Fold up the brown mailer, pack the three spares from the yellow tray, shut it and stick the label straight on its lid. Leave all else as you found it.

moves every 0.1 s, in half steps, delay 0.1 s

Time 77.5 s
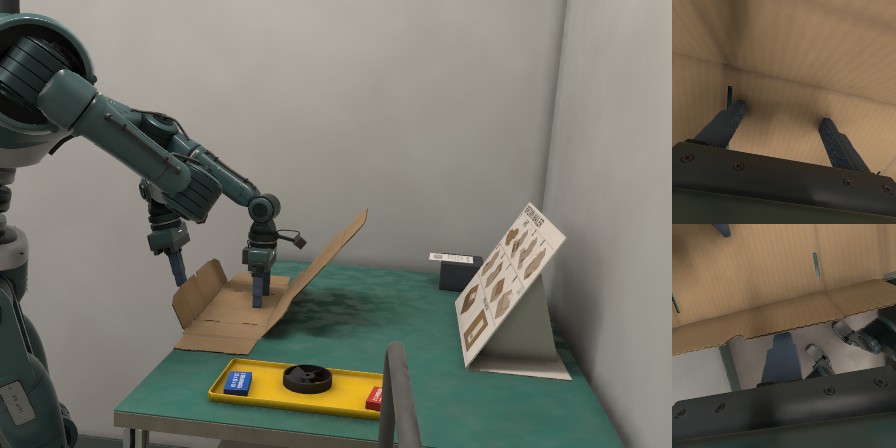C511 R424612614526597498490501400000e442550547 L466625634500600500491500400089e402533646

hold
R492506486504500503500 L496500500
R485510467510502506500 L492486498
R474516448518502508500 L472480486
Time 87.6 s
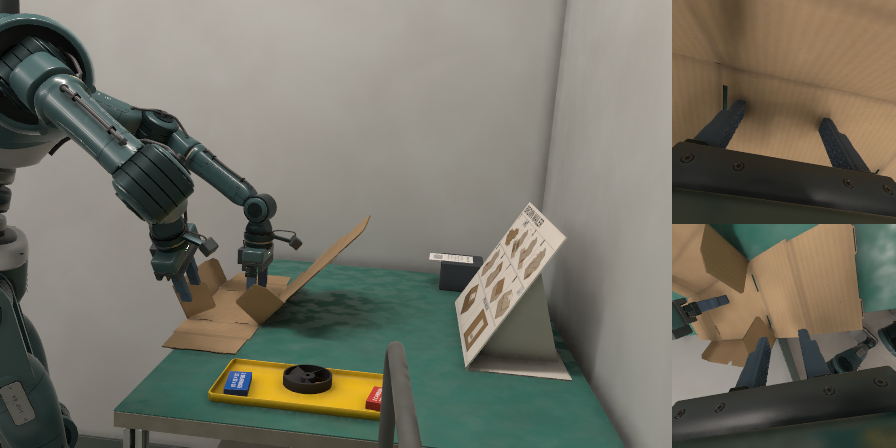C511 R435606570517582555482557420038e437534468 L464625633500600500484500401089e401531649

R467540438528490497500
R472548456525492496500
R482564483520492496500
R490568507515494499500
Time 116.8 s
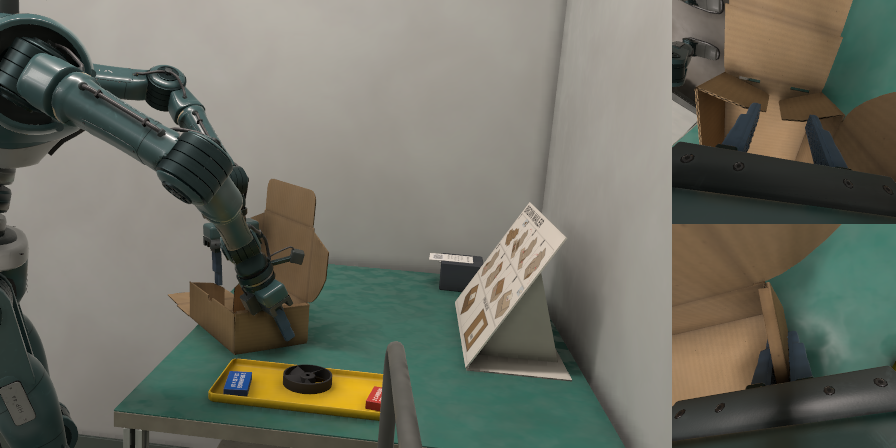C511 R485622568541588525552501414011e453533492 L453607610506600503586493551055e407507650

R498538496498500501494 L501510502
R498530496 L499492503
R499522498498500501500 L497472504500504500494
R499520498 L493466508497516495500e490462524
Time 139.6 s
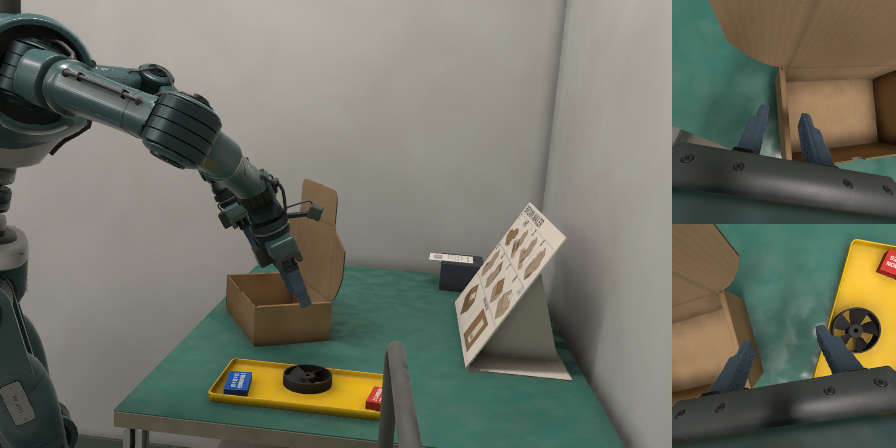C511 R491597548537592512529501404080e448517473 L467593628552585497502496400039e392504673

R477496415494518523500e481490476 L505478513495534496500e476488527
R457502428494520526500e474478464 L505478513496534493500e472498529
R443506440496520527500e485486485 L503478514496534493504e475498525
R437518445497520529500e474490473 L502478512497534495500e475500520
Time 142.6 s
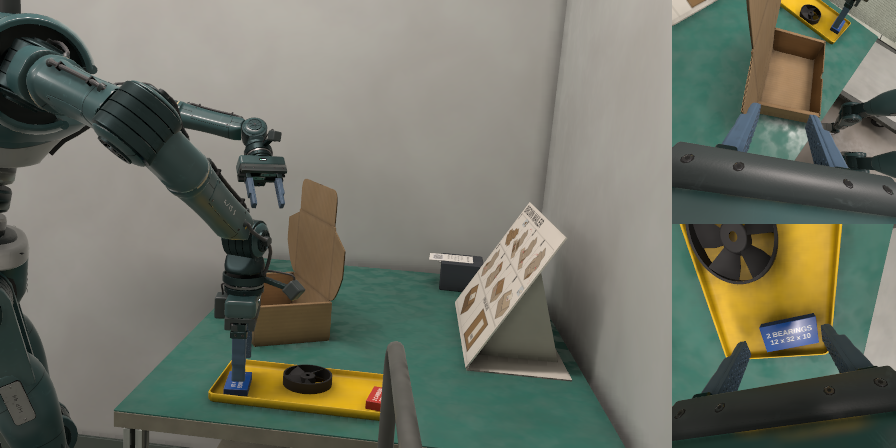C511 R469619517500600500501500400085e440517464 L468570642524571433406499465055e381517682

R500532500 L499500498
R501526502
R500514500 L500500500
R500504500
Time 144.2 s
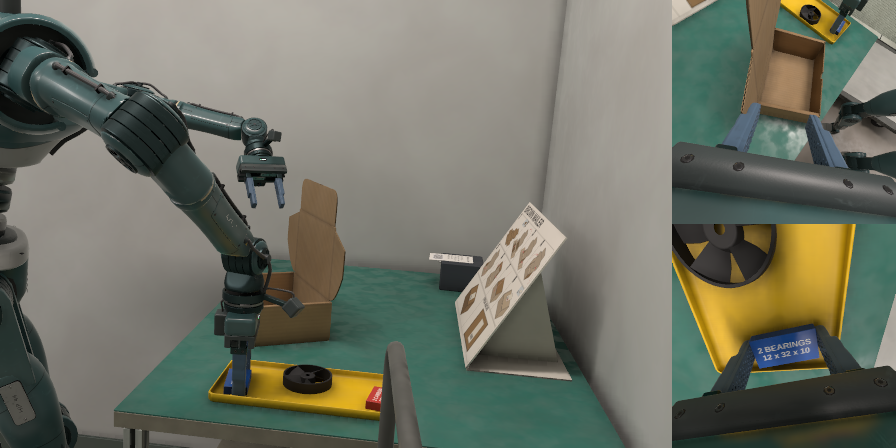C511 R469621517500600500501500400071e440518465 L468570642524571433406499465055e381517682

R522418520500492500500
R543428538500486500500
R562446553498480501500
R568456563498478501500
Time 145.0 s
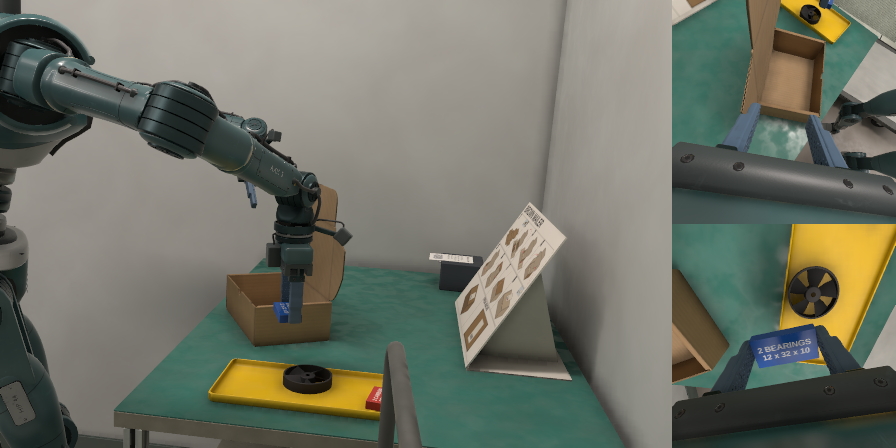C511 R488598540499600500526500403071e454515482 L468570642524571433406499465055e381517682

R489498599502490499500
R476502599500494500500
R469506598500496500500
R469508598500496500500
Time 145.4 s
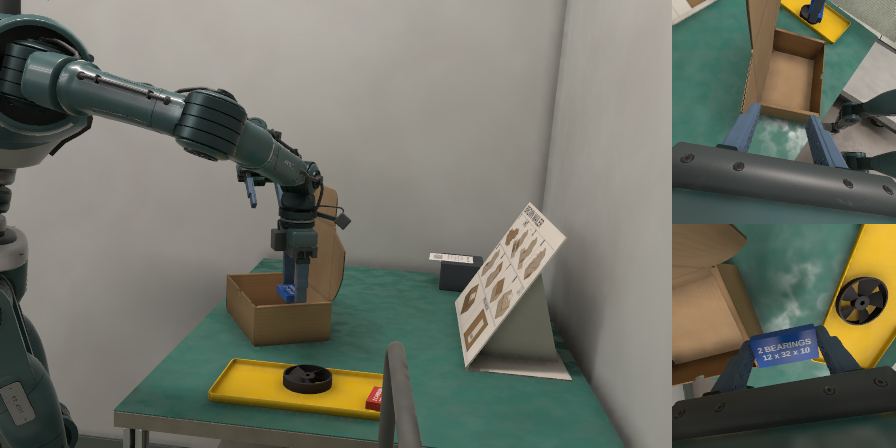C511 R485597562500600500532500405071e460519497 L468570642524571433406499465055e381517682

R468512597502496499500
R468522592502496499500e509518581
R473536580500496500500e503520578
R484562550e494534557
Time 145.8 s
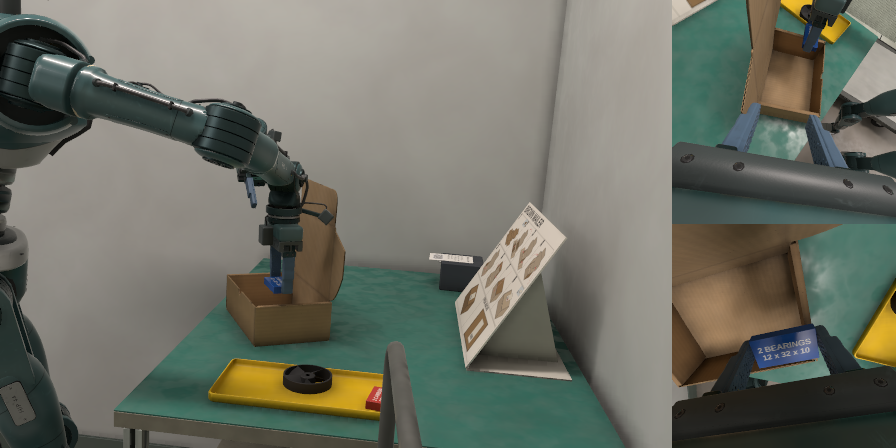C511 R478602583500600500535500406071e461523515 L468570642524571433406499465055e381517682

R494588519e487546534
R499586503e485544522
R502568499e486534517
R502548499e491524512
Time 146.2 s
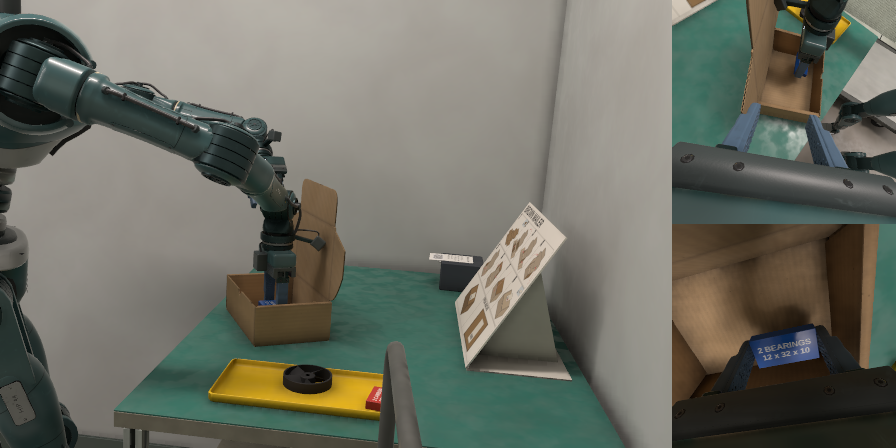C511 R477619587500600500536500407071e458532522 L468570642524571433406499465055e381517682

R501532497e495516507
R499514498
R500504500
hold
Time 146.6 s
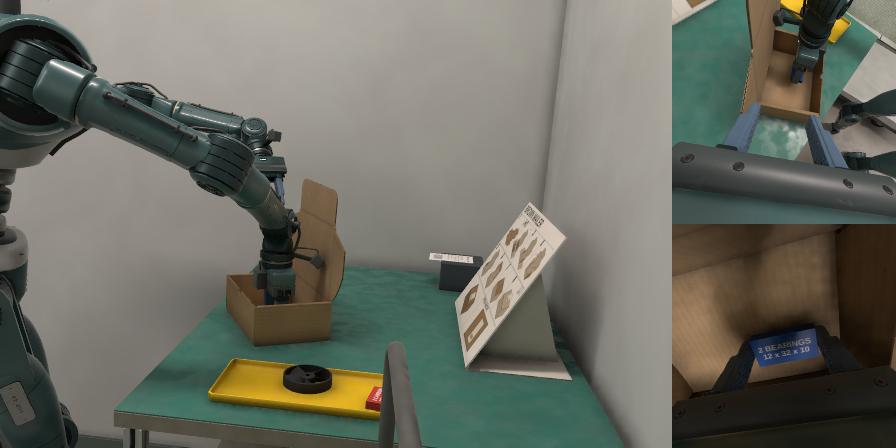C511 R477624587500600500536500407071e458534523 L468570642524571433406499465055e381517682

hold
R500500500
hold
hold
hold
R500500500500500500512
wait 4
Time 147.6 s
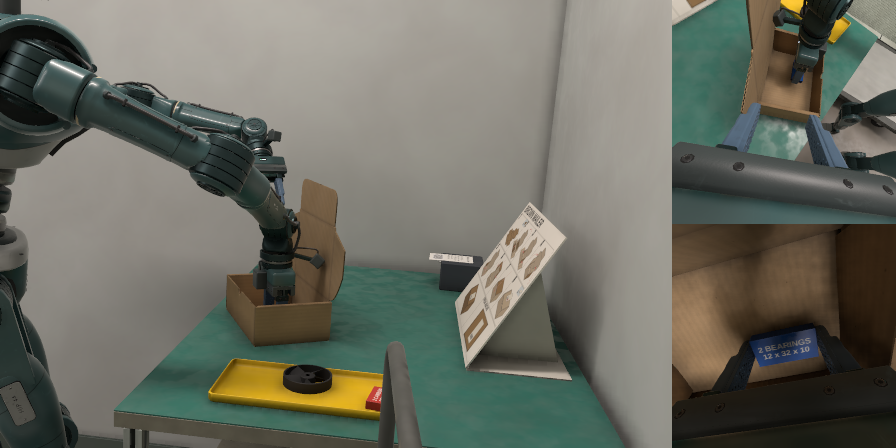C511 R477624587500600500536500407073e458534523 L468570642524571433406499465055e381517682

hold
hold
hold
R500492500
R500474500
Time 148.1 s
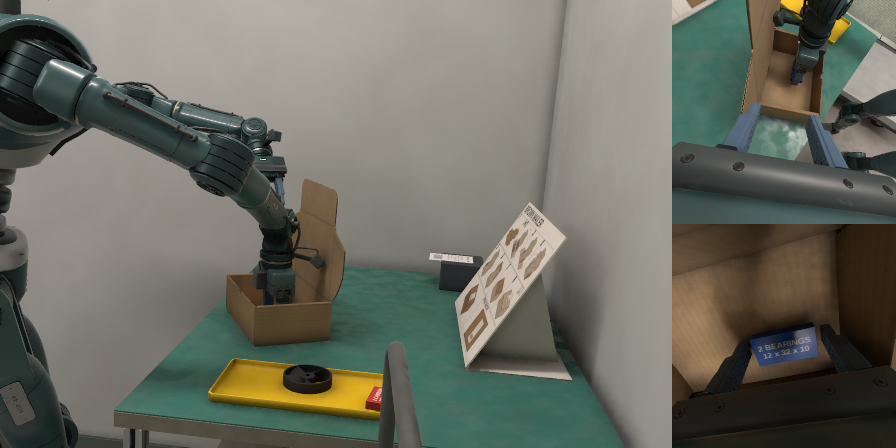C511 R476624587500600500536500407083e458534523 L468570642524571433406499465055e381517682

R500450500
R500422500
R502406492
R508412473500502500500e513450457
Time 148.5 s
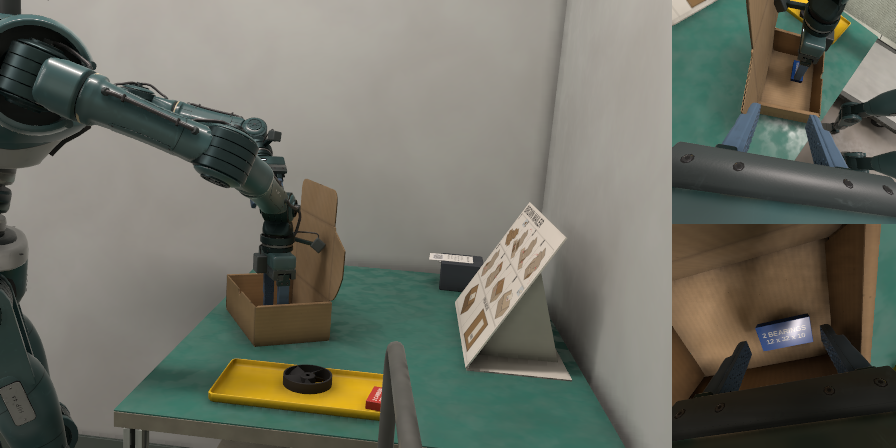C511 R477610587500600500536500407083e461526517 L468570642524571433406499465055e381517682

R516432450500506500496e507454442
R525462423500508500500
R530484409500508500494
R534494402499510498500
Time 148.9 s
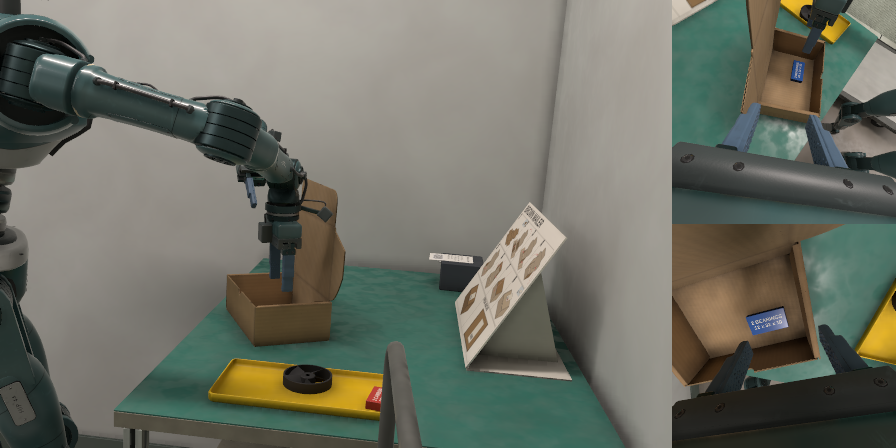C511 R481598574501600501531500405077e461519502 L468570642524570433406499465055e381518682

R533494401501510497500
R534494402501510497500
R538494402499512498496e475484436
R542496405499514498500e479480448
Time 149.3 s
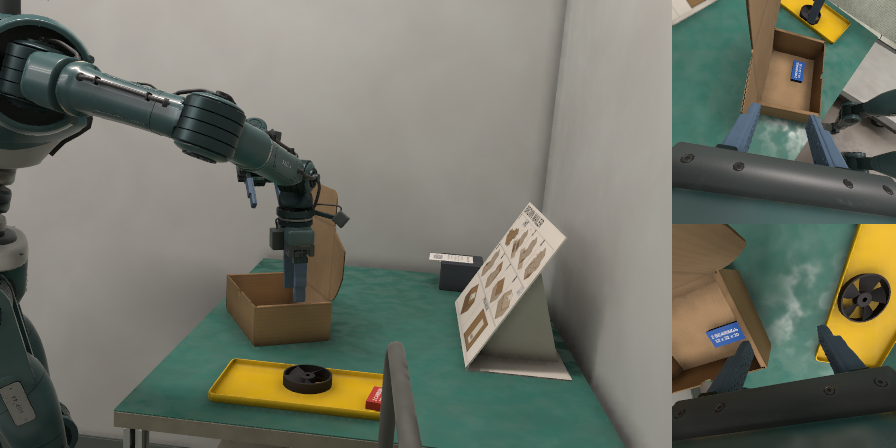C511 R489597552503600501524500403074e455517485 L468570642524571433406499465055e381517682

R548500408500520496500
R557504412500526496500
R565504418499528494500
R567506421501532493500
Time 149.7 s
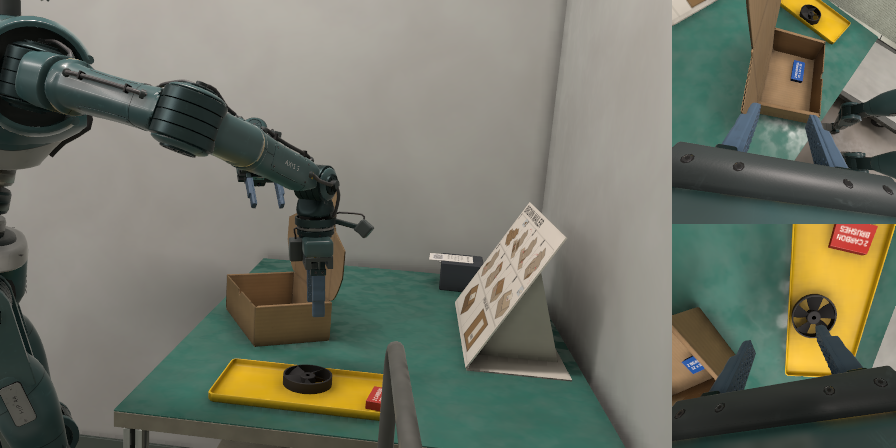C511 R501597532506600500507500400073e452515478 L468570642524571433406499465055e381518682

R567514426501534493500
R570524428498534492500
R565540435498530492500
R554560448499520494500e514526535
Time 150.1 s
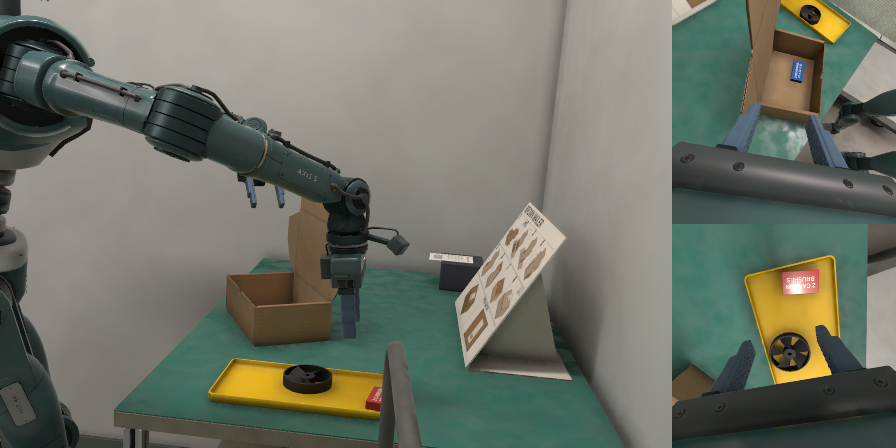C511 R517601515511599498482500402073e452518480 L468570642524571433406499465055e381518682

R540570460500514496500
R527560474499508498500
R515542485499504498500
R507518496
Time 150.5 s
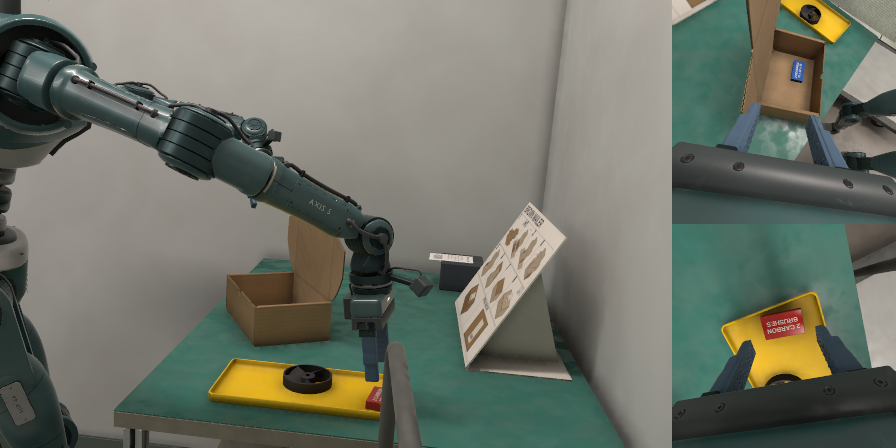C511 R524614508512599497472500404073e454525488 L468570642524571433406499465055e381517682

hold
hold
R502512504
R504522507
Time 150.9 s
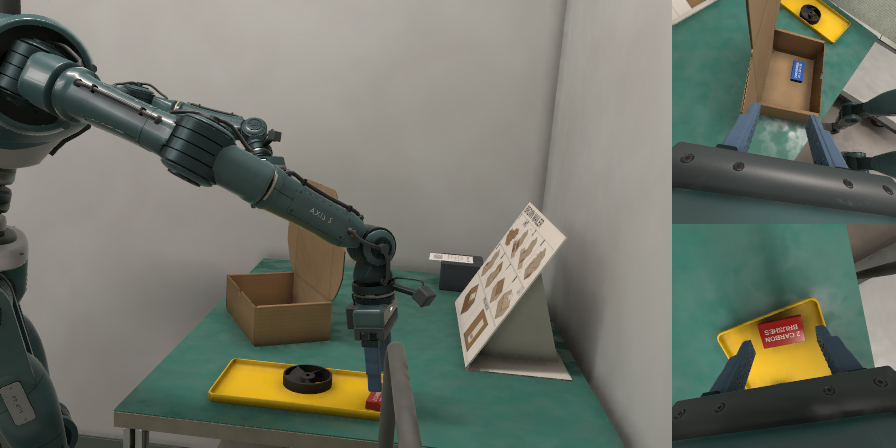C511 R525616507513599496472500404073e455526489 L468570642524571433406499465055e381517682

R502530508
R503532505
R501528502
R500522500
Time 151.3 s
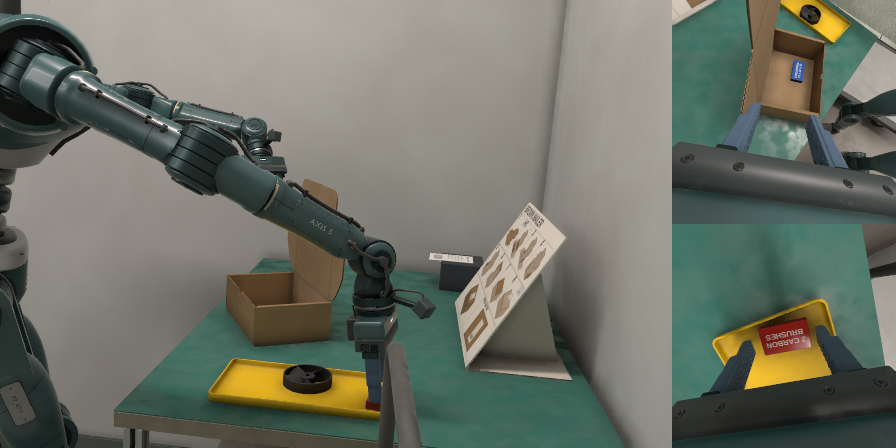C511 R526622509513599496472500404073e455531494 L468570642524571433406499465055e381517682

R500512500
hold
hold
R500500500500500500480
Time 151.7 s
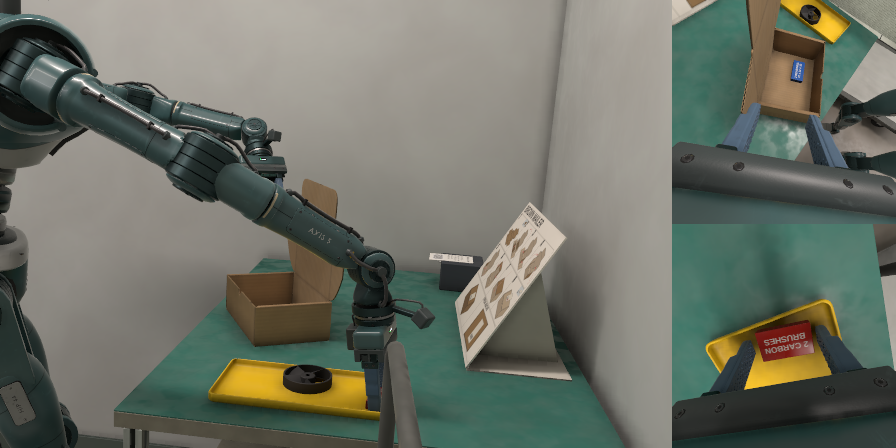C511 R525625509513599496472500404073e455532495 L468570642524571433406499465055e381517682

hold
hold
hold
hold
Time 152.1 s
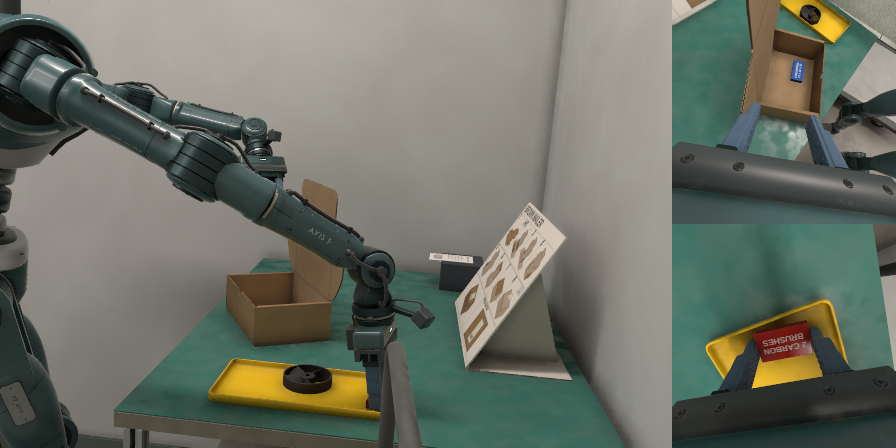C511 R525625509513599496472500404059e455532495 L468570642524571433406499465055e381517682

hold
R500478500500500500494
R498452501
R490430510500496500500
R475420525500488500500e492442443
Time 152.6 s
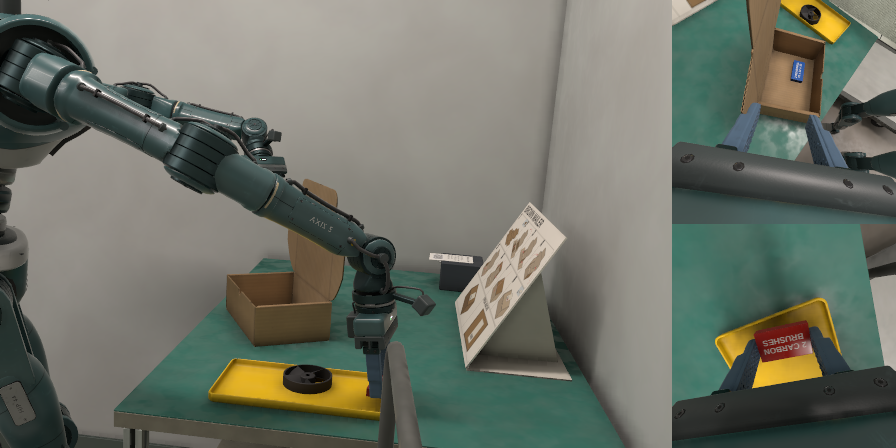C511 R525615510514599496473500404059e454526488 L468570642524571433406499465055e381517682

R453432543500478500500
R436454562501470502500
R430466569501466502500
R430470572498466501500
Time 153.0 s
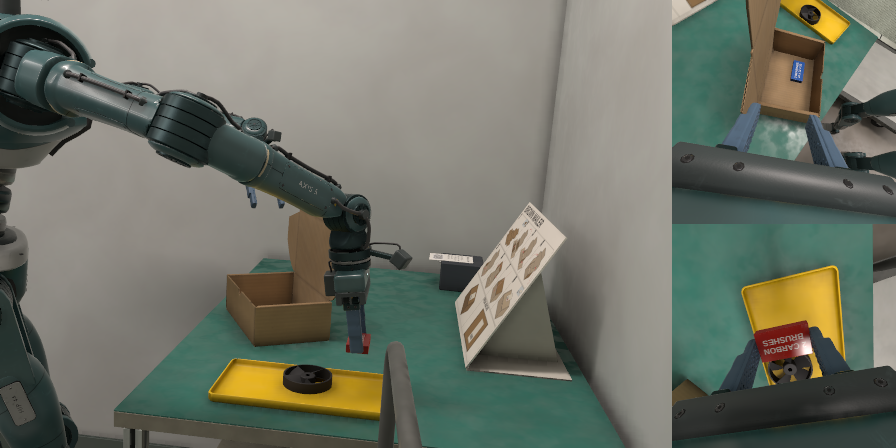C511 R512603521514599499494500400059e451517478 L468570642524571433406499465055e381518682

R432472577500466500500
R437476581501468502500e505488504
R445480588501474502500e518490525
R454488593498478501500
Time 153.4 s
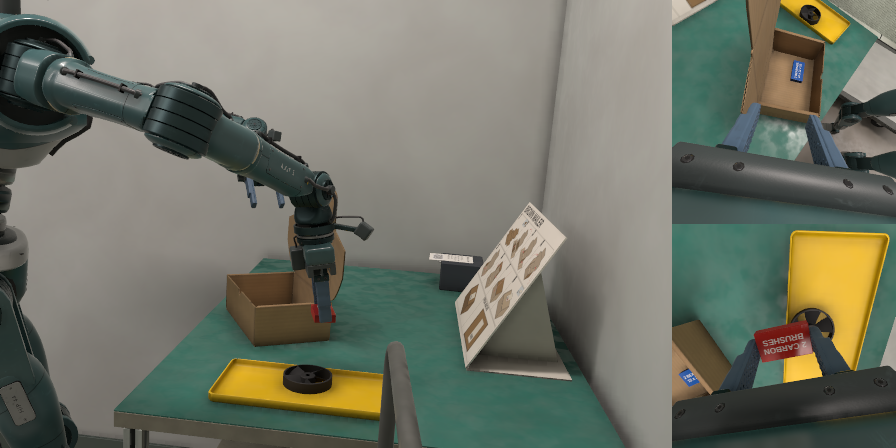C511 R498597539514599503517500402059e452515479 L468570642524571433406499465055e381518682

R464494599500482500500
R472500601501486502500
R480506602501490502500
R485506603500492500500
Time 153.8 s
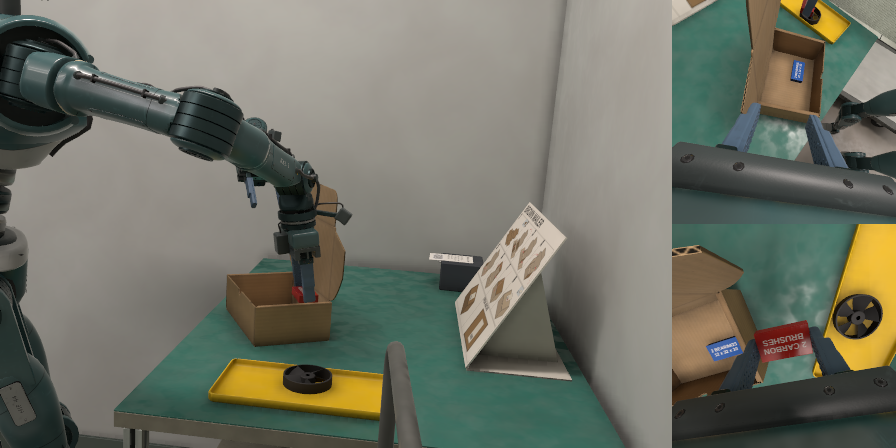C511 R491597562513599504528500404059e458518493 L468570642524571433406499465055e381518682

R488508604500492500500e521512586
R487510602502492499500e517512591
R487518598502494499500e510518590
R488534588500494500500e502526588
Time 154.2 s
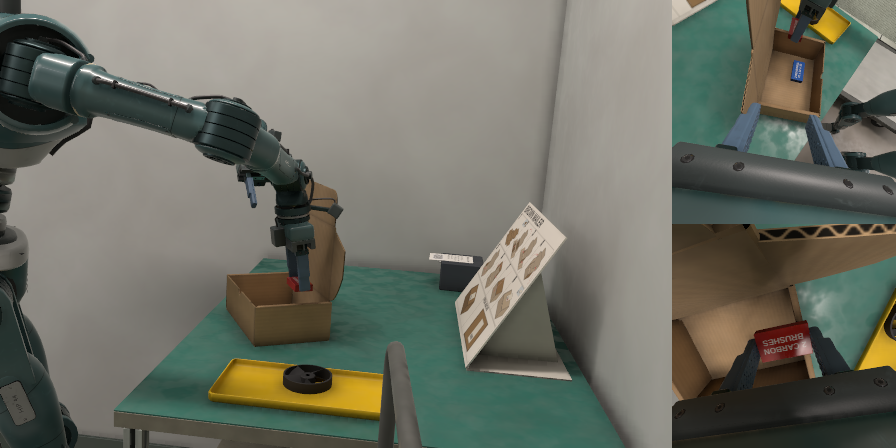C511 R488600584513599505534500406059e462521513 L468570642524571433406499465055e381517682

R494564556e492536561
R498586522e486546537
R499588503e484546525
R501572497e485536519
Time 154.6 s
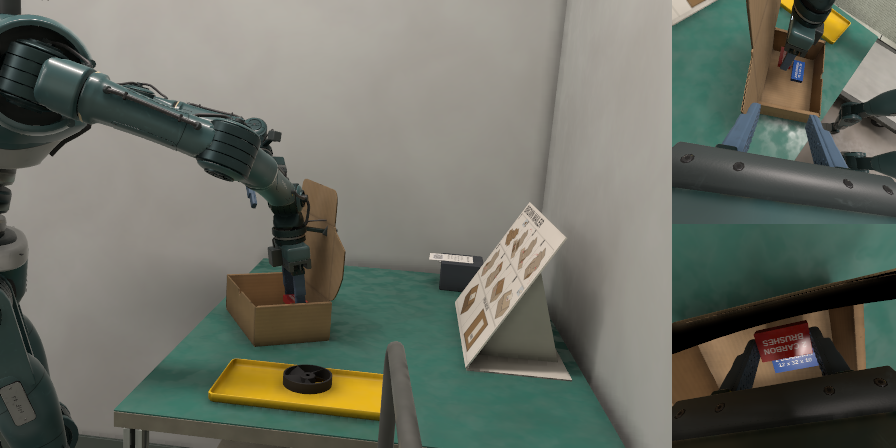C511 R487617592512599505535500406059e459531524 L468570642524571433406499465055e381517682

R501550497
R501532497
R500516500
hold
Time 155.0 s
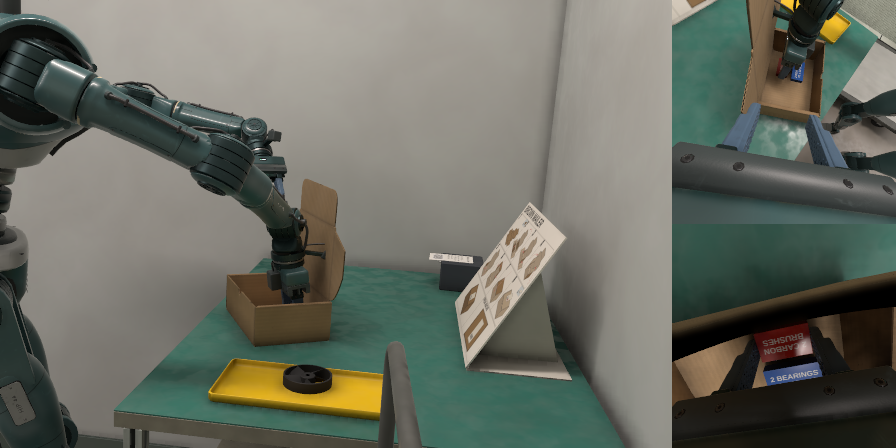C511 R487625592513599505535500406059e457535526 L468570642524571433406499465055e381517682

hold
hold
R502500499500500500512
hold
hold
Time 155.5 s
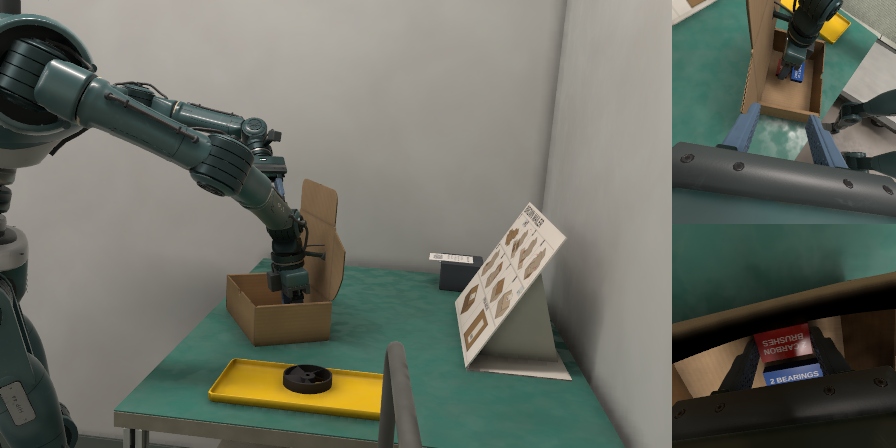C511 R487625592513599505535500406069e457535526 L468570642524571433406499465055e381517682

hold
R500488500
R500466500
R500438500
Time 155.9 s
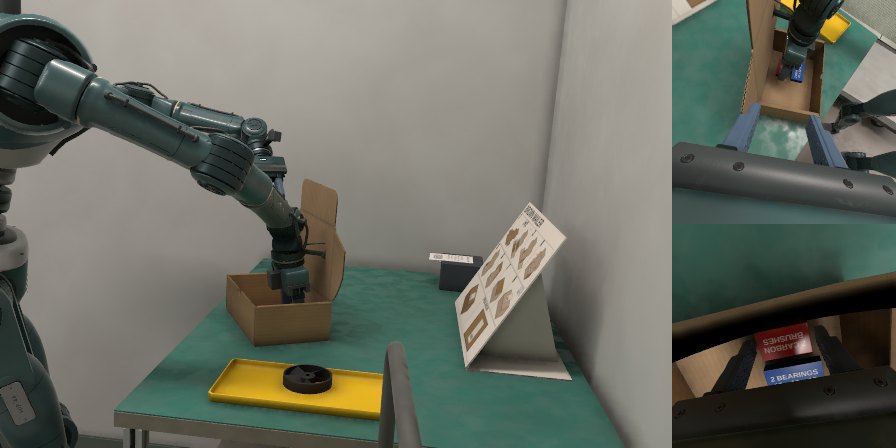C511 R487621592513599505535500406071e458533525 L468570642524571433406499465055e381517682

R498416501
R501408488500498500504e518448465
R504414469e516448453
R507436442499496503509
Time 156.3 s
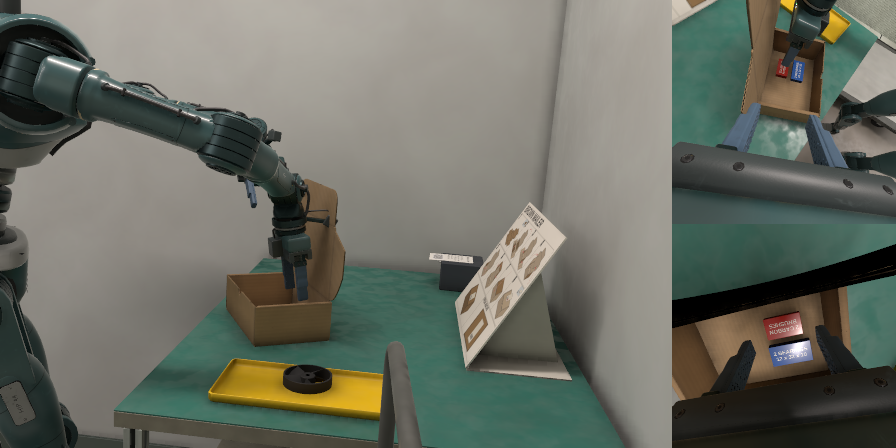C511 R487602589513599505536500407075e462523517 L468570642524570433406499465055e381517682

R509470416499494503500
R512488400499494503507
R512494396499494503500
R512496396498494501507e479480418
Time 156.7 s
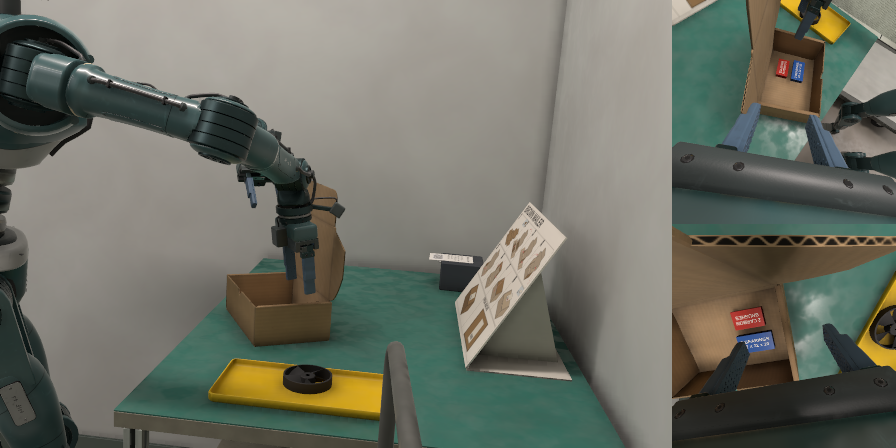C511 R490597568511599506540501409089e460519497 L468570642524571433406499465055e381518682

R512496396498494501500
R513494398499494503507
R513494398497492504500
R511494410496486505500
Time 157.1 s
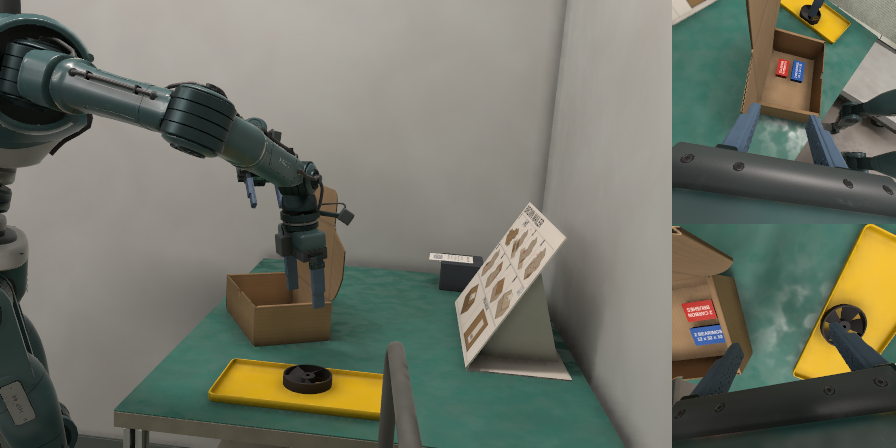C511 R493596545510599505545500411103e453515480 L468570642524571433406499465055e381517682

R508496430496478505500
R505498450495474507500
R504498466495476507500
R505508470496478505500
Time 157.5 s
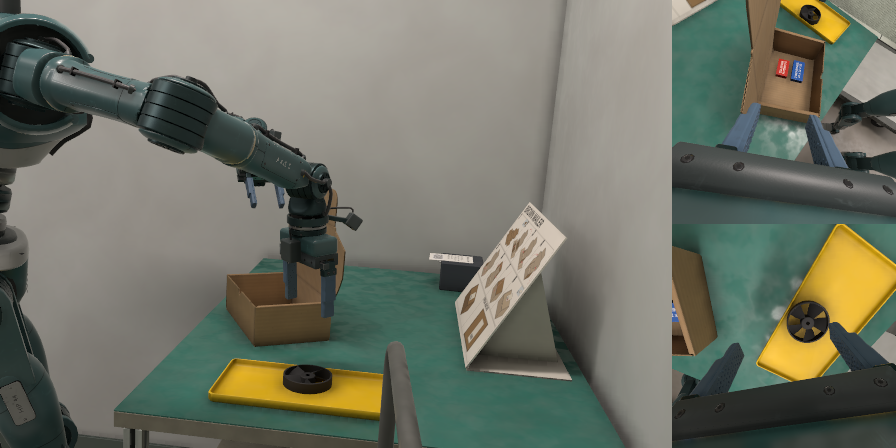C511 R495595533504600503561500420103e450513475 L468570642524571433406499465055e381517682

R504524466494476506500
R504548461494478506500
R504574466497486504500e503520510
R504580473498492501500e505520513
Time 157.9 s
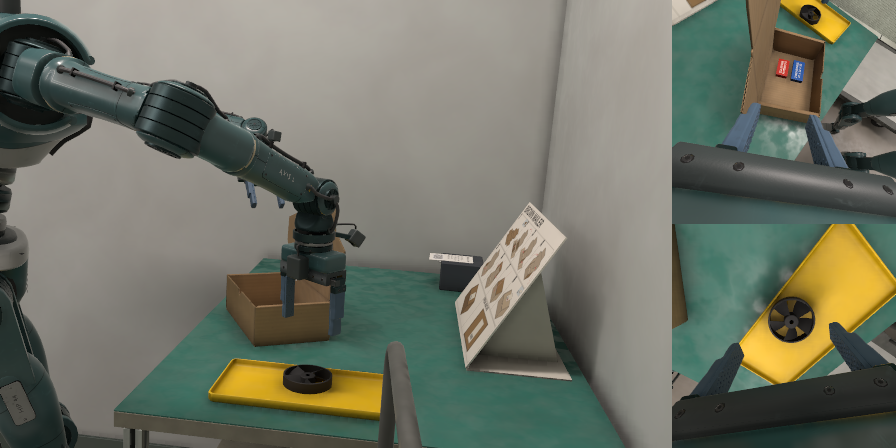C511 R496605525500600501572501431103e450516475 L468570642524571433406499465055e381517682

R503564480
R502536490500498500500
R502514495
hold
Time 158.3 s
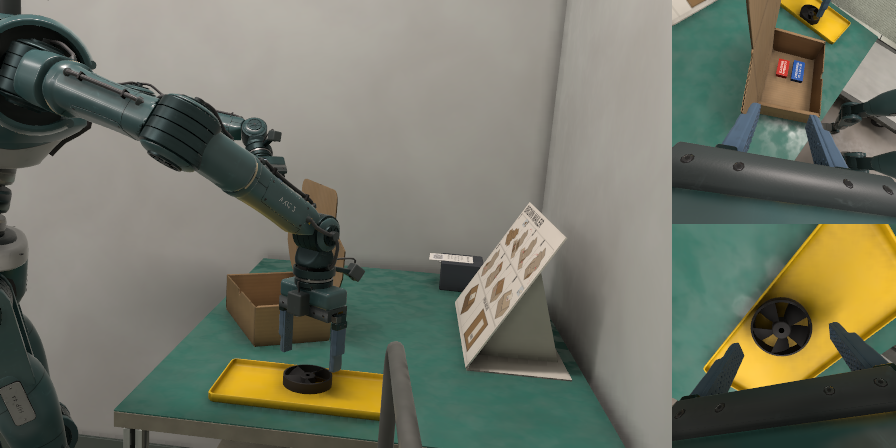C511 R496615522500600500574500432103e450520477 L468570642524571433406499465055e381517682

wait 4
R500498500
hold
hold
hold
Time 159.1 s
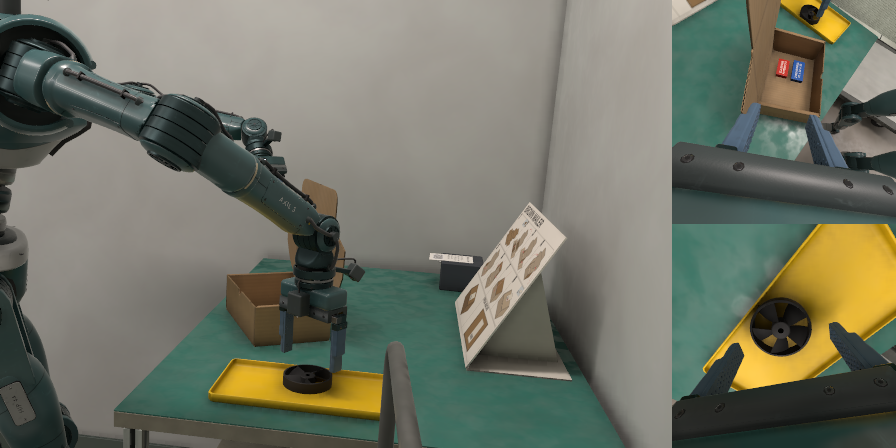C511 R496615522500600500574500432103e450519477 L468570642524571433406499465055e381517682

R498514501
R499526503500500500497
R499532503
R500534500
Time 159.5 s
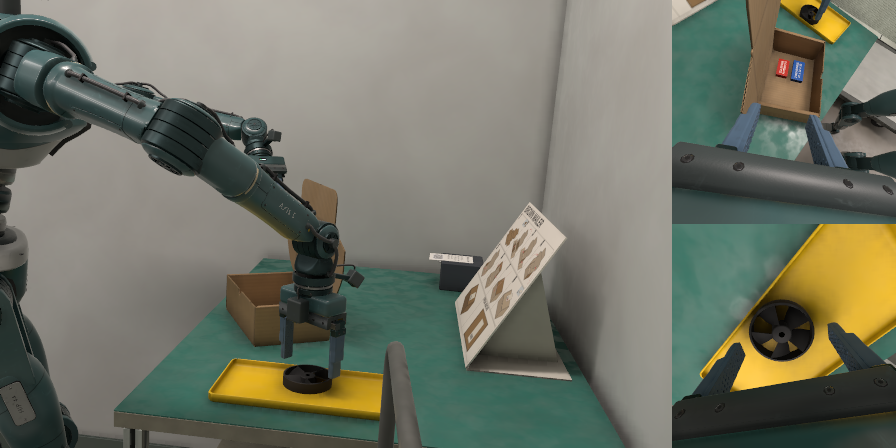C511 R496619522500600500574500432100e451522479 L468570642524571433406499465055e381517682

R500530500
R500524500
R500514500
hold
